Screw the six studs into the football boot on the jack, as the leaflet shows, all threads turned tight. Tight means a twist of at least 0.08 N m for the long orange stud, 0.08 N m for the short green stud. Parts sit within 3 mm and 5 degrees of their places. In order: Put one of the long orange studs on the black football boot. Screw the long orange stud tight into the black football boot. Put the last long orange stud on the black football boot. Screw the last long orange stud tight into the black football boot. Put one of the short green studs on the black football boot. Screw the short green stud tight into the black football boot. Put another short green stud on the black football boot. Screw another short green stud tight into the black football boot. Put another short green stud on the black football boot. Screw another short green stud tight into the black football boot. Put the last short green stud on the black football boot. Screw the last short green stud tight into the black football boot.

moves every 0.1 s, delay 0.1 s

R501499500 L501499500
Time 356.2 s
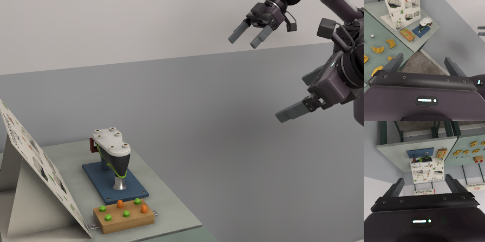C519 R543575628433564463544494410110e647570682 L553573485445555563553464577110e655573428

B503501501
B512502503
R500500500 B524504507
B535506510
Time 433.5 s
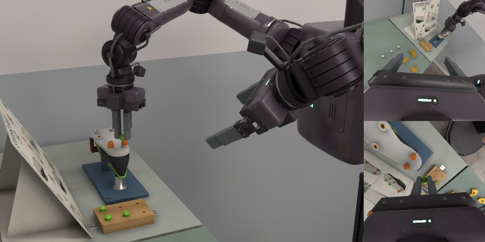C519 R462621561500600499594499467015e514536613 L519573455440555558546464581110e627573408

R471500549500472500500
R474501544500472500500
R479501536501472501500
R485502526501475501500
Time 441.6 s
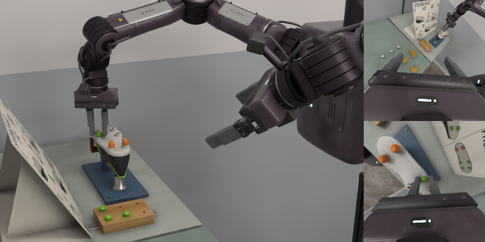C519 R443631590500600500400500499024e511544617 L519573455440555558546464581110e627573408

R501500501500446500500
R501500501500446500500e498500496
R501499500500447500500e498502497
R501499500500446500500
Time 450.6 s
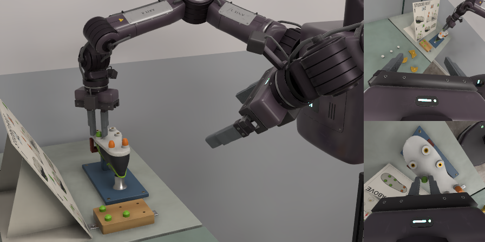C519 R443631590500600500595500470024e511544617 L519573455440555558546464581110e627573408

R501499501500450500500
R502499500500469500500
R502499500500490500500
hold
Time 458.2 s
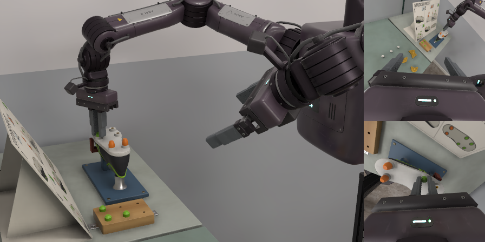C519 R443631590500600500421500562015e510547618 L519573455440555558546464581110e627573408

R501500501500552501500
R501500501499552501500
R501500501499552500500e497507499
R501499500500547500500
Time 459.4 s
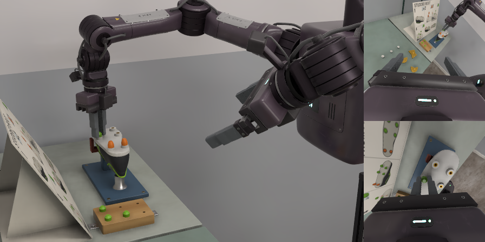C519 R443632590500600500559500581016e509553620 L519573455440555558546464581110e627573408

R501499501500500500516
hold
hold
hold
hold
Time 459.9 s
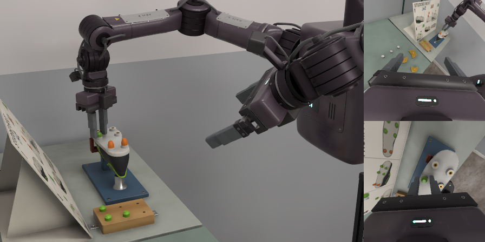C519 R443631590500600500559500581032e509553620 L519573455440555558546464581110e627573408

hold
R502497500e499496496
R502493500e500492495
R502486499500493500500e500490493
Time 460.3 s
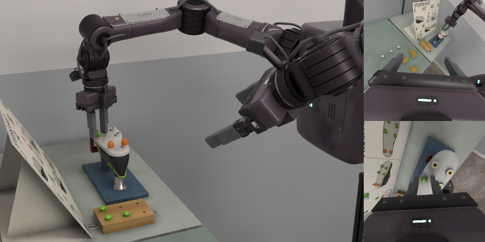C519 R443631590501600500559500581032e509553620 L519573455440555558546464581110e627573408

R502480499500480500500e501486492
R503478491500466500500e501480487
R505481477500454500500e501477481
R507487466500448500500e499481477
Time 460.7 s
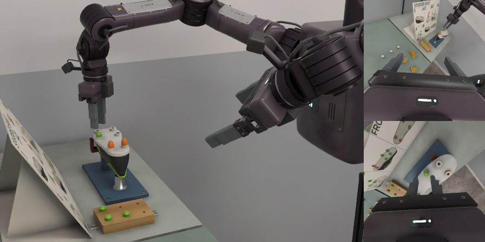C519 R443623587500600500523500597032e511546617 L519573455440555558546464581110e627573408

R507493462500447500500e496488476
R507500461500447500500e495492476
R507506462500447500500e494496476
R507512464500447500500
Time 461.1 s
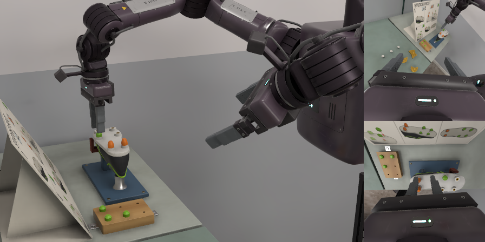C519 R446621570500600500444500583032e510539608 L519573455440555558546464581110e627573408

R507516465500447500500
R507520467500447500500
R507522469500447500500e491511479
R506525471500447500500e489518481
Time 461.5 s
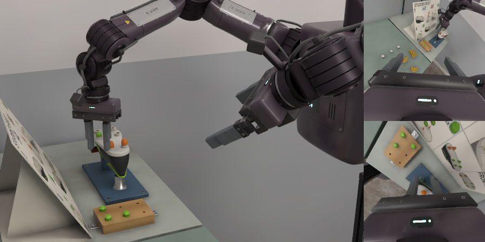C519 R448628556500600501403500525032e508539599 L519573455440555558546464581110e627573408

R505527472499447500500e489521481
R505528473499447500500e490521480
R505528475500447500500e492520479
R505526478500447500500e493520480
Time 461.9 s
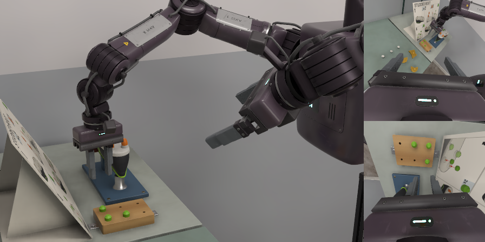C519 R451641541500600500422501437032e504547591 L519573455440555558546464581110e627573408

R504523484500447500500e495518485
R502518492499452500500e497513490
R502513498499460500500e497513495
R501508501500472500500e498511498
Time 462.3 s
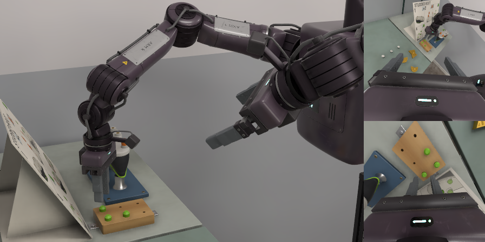C519 R452651534501600500487500401032e502554585 L519573455440555558546464581110e627573408

R501505502500485500500e498509497
R501502501500494500500
hold
hold
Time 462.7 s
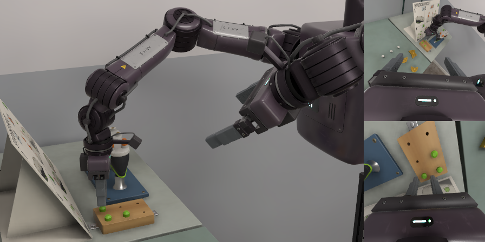C519 R452653535501600501509501400032e501557585 L519573455440555558546464581110e627573408

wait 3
R501499503
hold
hold
R501500501
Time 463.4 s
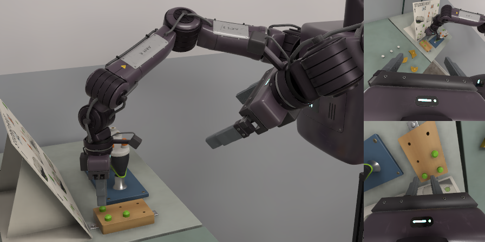C519 R452653535501600501508501400032e501557585 L519573455440555558546464581110e627573408

hold
R501501501
R501505501
R501510501
R500511501499500501500
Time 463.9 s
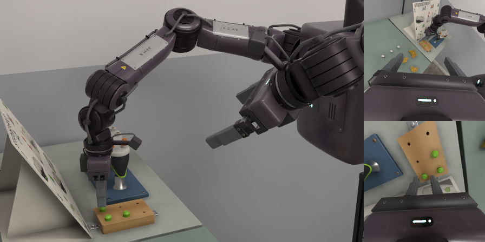C519 R452654535501600501508501400032e501557585 L519573455440555558546464581110e627573408

R500509501
R501506502
R501503501
R501501501
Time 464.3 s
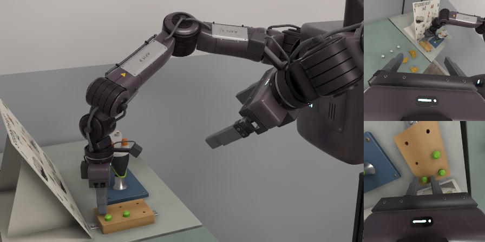C519 R452659535500600500508500400032e500560585 L519573455440555558546464581110e627573408

hold
hold
R501499501500500500468
hold
hold
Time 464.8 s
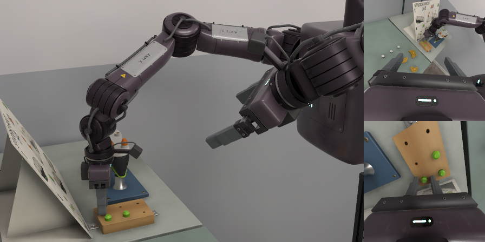C519 R452659535500600500508500400032e500560585 L519573455440555558546464581110e627573408

hold
R501500502
hold
R501497502
R501493502
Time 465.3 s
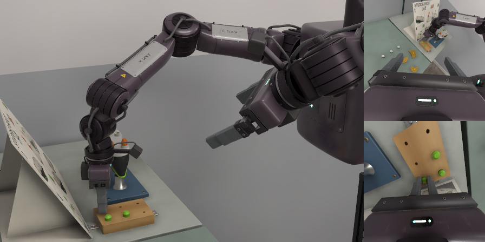C519 R452659535500600500508500400015e500560585 L519573455440555558546464581110e627573408

R501485503500495500500
R501476506500487500500
R502466512500478500500
R503456521500470500500
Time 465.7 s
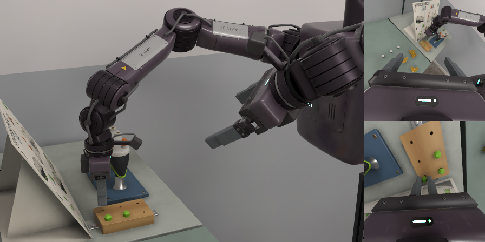C519 R452653536500600500518500402015e501556587 L519573455440555558546464581110e627573408

R503452528500467499500
R503453533500466499500
R503458537500466500500e517469520
R503465543501466500500e516477524
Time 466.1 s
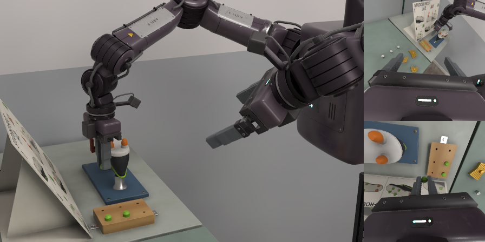C519 R453633547500600499562500422015e506542597 L519573455440555558546464581110e627573408

R504474549501466500500e514489530
R504484555501466499500
R504492558501466499500
R504497557500465500500e513503533
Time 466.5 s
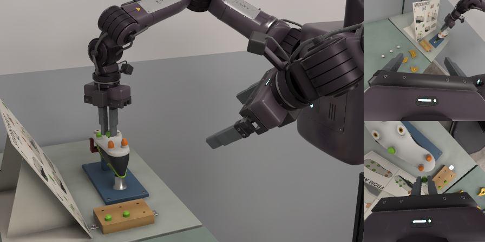C519 R454621568500600500593500464015e514534611 L519573455440555558546464581110e627573408

R504501551500465500500e511507529
R504502542501466500500e508506520
R503502530501469500500e505507513
R502504519501474500500e501507508
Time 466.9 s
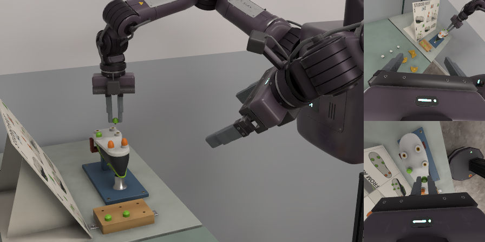C519 R455621588500600499599500510015e520536625 L519573455440555558546464581110e627573408

R501505510501482500500e499506503
R501504504500490500500
R502503501500496500500
hold
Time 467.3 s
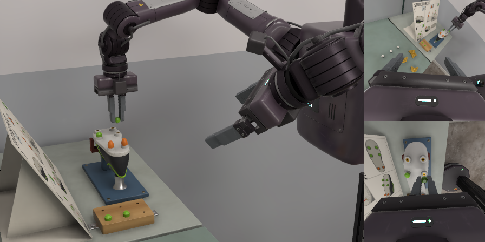C519 R455623596500600500590500544015e521539629 L519573455440555558546464581110e626574408

hold
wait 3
R501499499
hold
hold
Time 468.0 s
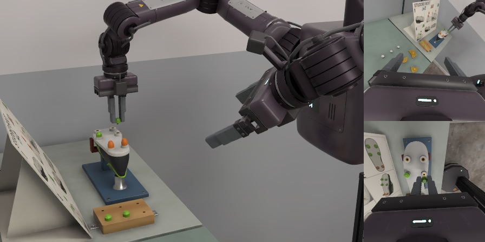C519 R455623596500600500589500545015e521539629 L519573455440555558546464581110e626573408

hold
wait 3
R501505501500499500500
R501511501500498500500
R500513501500497500500
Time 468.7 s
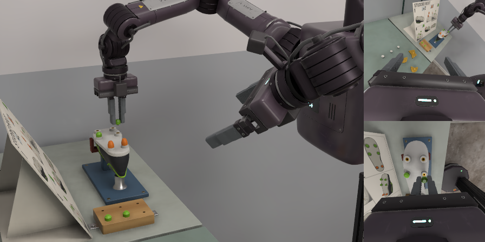C519 R455625595500600500589500546015e521539628 L519573455440555558546464581110e626573408

R501512500500497500500
R501509500500497500500
R501506500
R501503500500499500500
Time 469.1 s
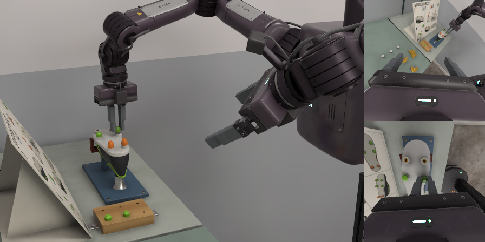C519 R455630595500600500587500550015e520541628 L519573455440555558546464581110e626573408

R501502500
hold
hold
hold
R501501501500523501500
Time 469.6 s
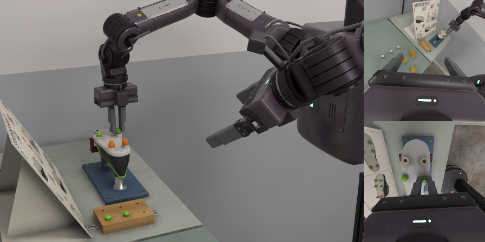C519 R455631595500600500587500550015e519541628 L519573455440555558546464581110e626573408

R501501501499546501500
R501501501499554500500
R500501500500555500500
R500501500500555500500e497506500
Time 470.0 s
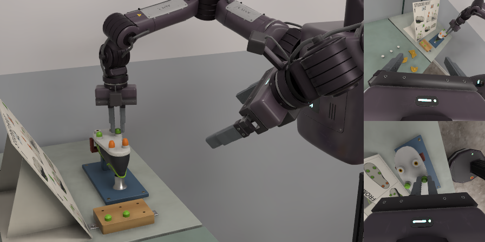C519 R455631595500600500600500508015e519544630 L519573455440555558546464581110e626574408

R500501500499554501500
R501501501500554501500
R501501501500555501500
R500500501500555500500e498505500
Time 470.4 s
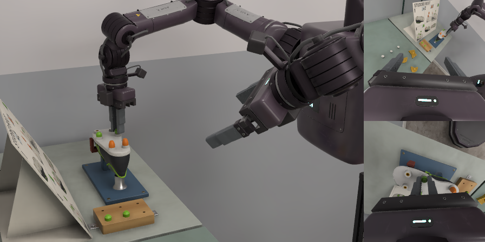C519 R455631595500600500565500424015e518547631 L519573455440555558546464581110e626573408

R500500501500554500500
R500501501500554501500
R500501501499555501500e498504500
R500500501500555501500
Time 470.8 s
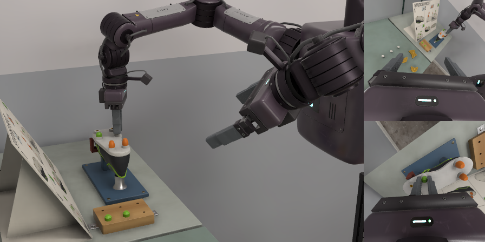C519 R455631595500600500498500400015e518550632 L519573455440555558546464581110e627573408

R500500501500555500500
R500500502499555500500e499499498
R500500502500554501500
R500500502500554501500
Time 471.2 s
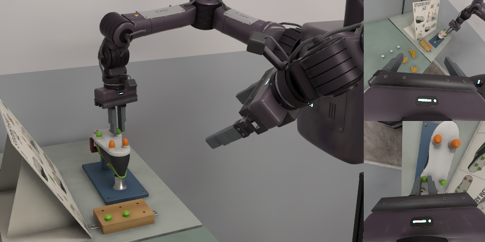C519 R455631595501600500417500444015e518551632 L519573455440555558546464581110e627573408

R500500501500554500500e498501498
R500500501500554500500e499495496
R501500501500554501500
R501500501500554501500
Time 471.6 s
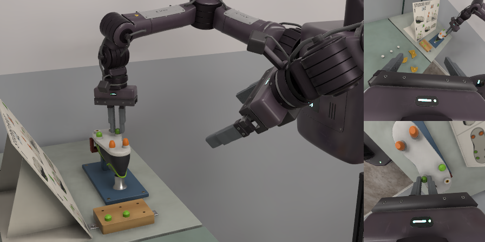C519 R455631595500600500403500524015e518551632 L519573455440555558546464581110e627573408

R501500501500554500500e498496496
R501500501500554500500
R501500501500554500500
R501500501500554500500e498501498
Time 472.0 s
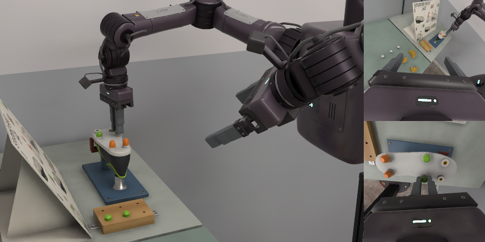C519 R455631595500600500452500588015e518551632 L519573455440555558546464581110e627573408

R501500501500554501500e499495497
R501500501500554501500
R501500501500550500500
R501500501500530500500
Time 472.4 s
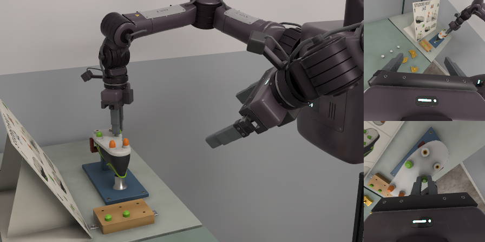C519 R455631595500600500534500594015e518551633 L519573455440555558546464581110e627573408

R501500501500510500500e498497496
hold
hold
R501500500500500500510
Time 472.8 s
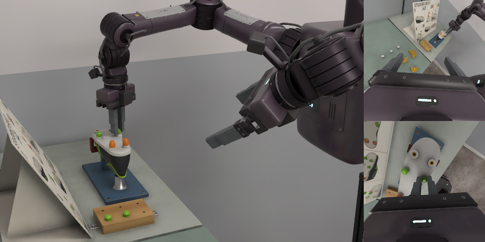C519 R455631595500600500558500582015e518551633 L519573455440555558546464581110e627573408

R501500500500500500509
hold
hold
hold
hold
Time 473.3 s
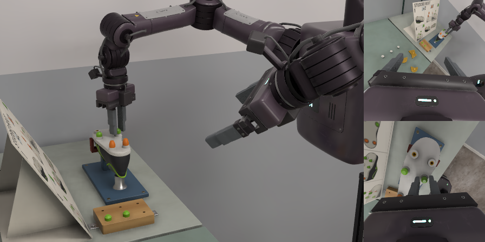C519 R455631595500600500558500582024e518551633 L519573455440555558546464581110e626573408

R501499501500496500500
R501499501500477500500
R501499500500456500500
R501499500500448500500
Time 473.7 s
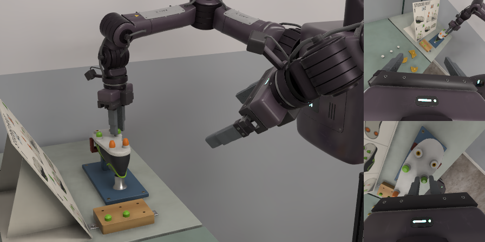C519 R455631596500600500536500593024e518551632 L519573455440555558546464581110e627573408

R501499500500446501500e499493496
R501499500500446501500
R502499500501446500500
R502500500501446500500e498493494
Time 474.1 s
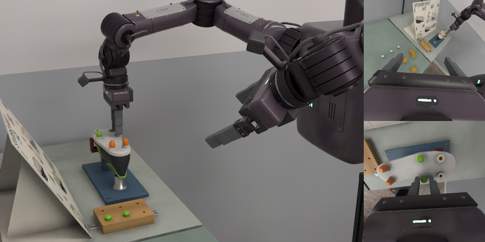C519 R455631595500600500455500589024e518549632 L519573455440555558546464581110e627573408

R501500500500446500500
R501499501500446500500
R501499501500446500500e499492494
R501499500500446500500
